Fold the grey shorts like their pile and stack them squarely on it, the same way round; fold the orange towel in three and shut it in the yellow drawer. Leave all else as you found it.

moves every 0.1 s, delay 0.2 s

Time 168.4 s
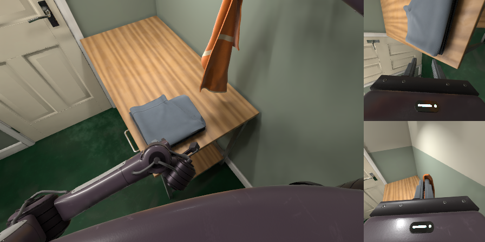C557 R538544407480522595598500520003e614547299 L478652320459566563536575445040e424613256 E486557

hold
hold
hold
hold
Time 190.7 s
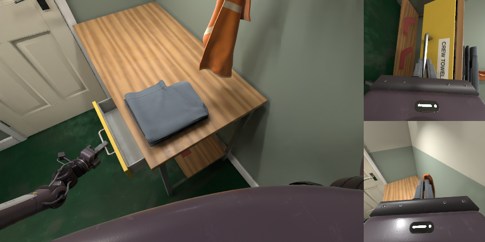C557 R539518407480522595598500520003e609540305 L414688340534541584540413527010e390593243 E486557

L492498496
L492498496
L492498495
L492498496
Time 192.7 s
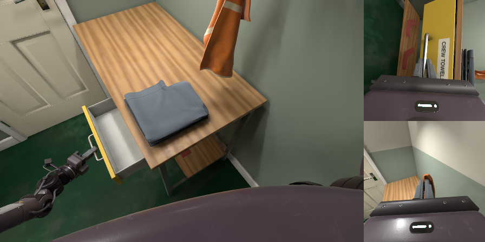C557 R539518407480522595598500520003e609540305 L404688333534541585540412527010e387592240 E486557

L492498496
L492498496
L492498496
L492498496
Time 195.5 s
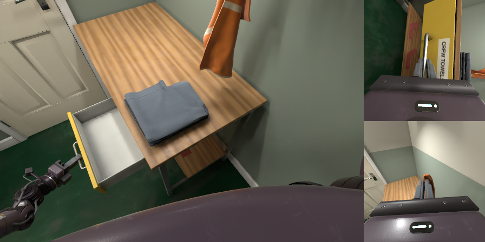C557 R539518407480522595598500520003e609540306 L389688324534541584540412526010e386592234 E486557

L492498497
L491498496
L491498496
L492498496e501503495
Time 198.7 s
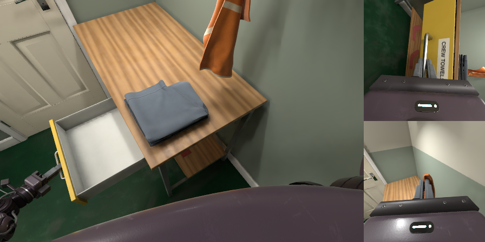C557 R539518407480522595598500520003e608540306 L372689313535541584540412526010e389596228 E486557

L492499497e501502498
L492499497e502503499
L492499497e502503500
L492499497e502503500
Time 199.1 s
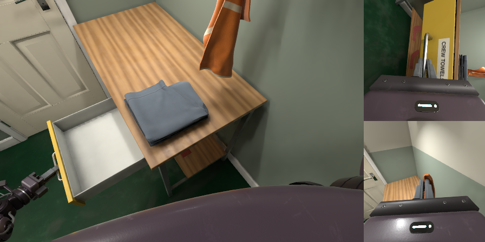C557 R539518407480522595598500520003e608540306 L370688312535541584540412526010e389597228 E486557

L492499497
L491499497
L491499497
L492499497
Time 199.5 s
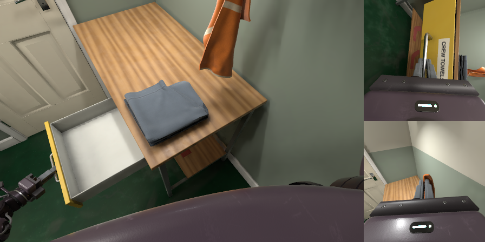C557 R539518407480522595598500520003e608540306 L368688311535541584540412526010e390597227 E486557

L492499497
L492499497
hold
hold
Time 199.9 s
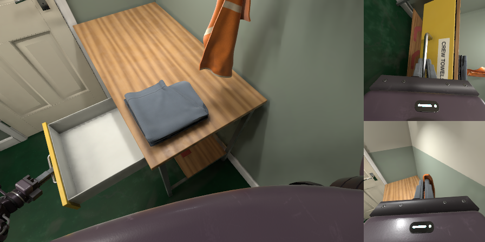C557 R539518407480522595598500520003e608540306 L366688309535541584540412526010e390598227 E486557

hold
L500499499500500500500
hold
hold
hold
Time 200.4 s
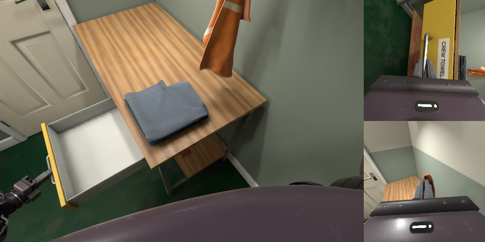C557 R539518407480522595598500520003e608540306 L365688309535541584540412526010e390598227 E486557

L501499499
hold
hold
hold
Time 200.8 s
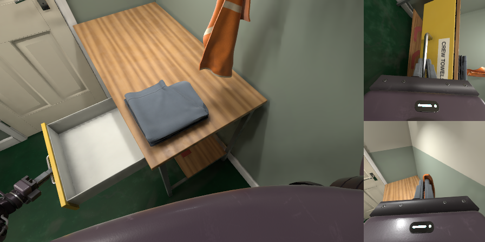C557 R539518407480522595598500520003e609540306 L365688309535541584540412526010e390598227 E486557

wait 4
L501499499500500500510
hold
L501499499500500500514
hold
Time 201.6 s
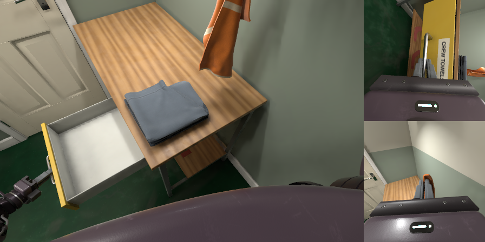C557 R539518407480522595598500520003e609540306 L365688309535541584540412526010e391598227 E486557

hold
hold
L501499499500500500512
hold
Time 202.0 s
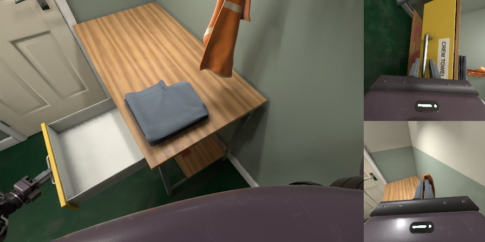C557 R539518407480522595598500520003e609540306 L365688308535541584540412526024e390598227 E486557

hold
L498498498501500501500
L495497495501499501500
L493496490
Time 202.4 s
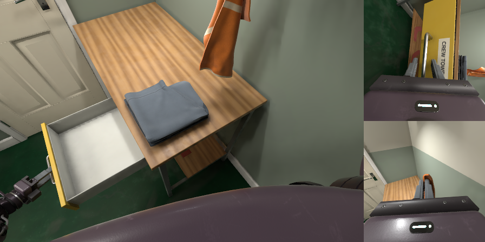C557 R539518407480522595598500520003e609540306 L365688308535541584540412526036e390598227 E486557

L492494485
L492492483
L494491482
L495490484
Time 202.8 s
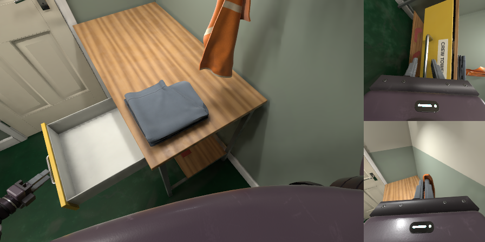C557 R539518407480522595598500520003e609540306 L362687304534541585540412526036e390597225 E486557

L498490487500500501503
L501489491502502503500
L503488493503505506506
L504486495504506508500
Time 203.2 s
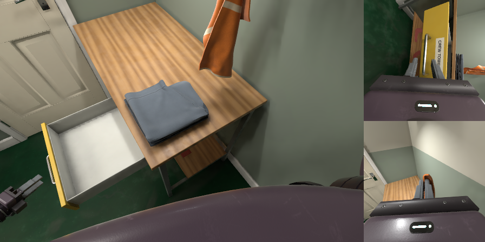C557 R539518407480522595598500520003e609540306 L360683298533541585541413526036e386593219 E486557

L503484496505506509503
L504482496505507509500
L505480496505507508503
L505478497505506508500
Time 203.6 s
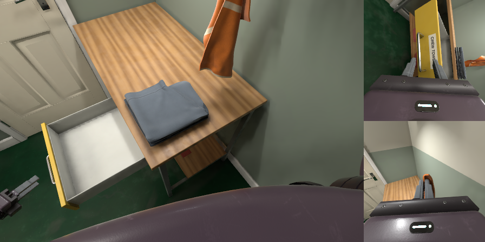C557 R539518407480522595598500520003e609540306 L361678296535540584552417518045e383587216 E486557

L505477496504506508503
L505474497504507509500
L506472498505507509503
L506471498505506508500
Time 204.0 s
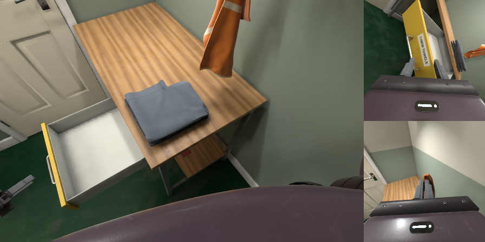C557 R539518407480522595598500520003e609540306 L363669294539539583564423507051e378577214 E486557

L506470499504506508503
L507468500504507508500
L508467500504507508503
L508466501505506509500
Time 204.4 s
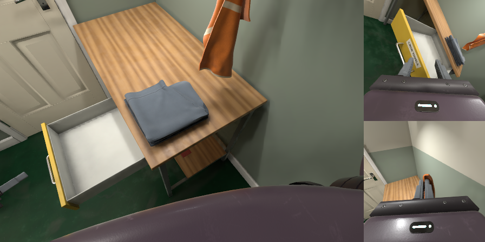C557 R539518407480522596598500520003e609540306 L365654294542539582575434494057e375564210 E486557

L509465502505506509500
L507475501503505506500
L503489501
hold
